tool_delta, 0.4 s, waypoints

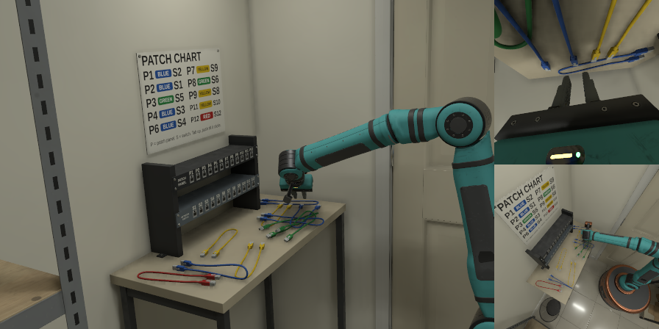R 161 541 1755, 18 69 70, -97 0 24, 23. Camera 599, -1 23 97, 100 6 0

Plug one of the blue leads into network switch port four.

R520501538502490502500
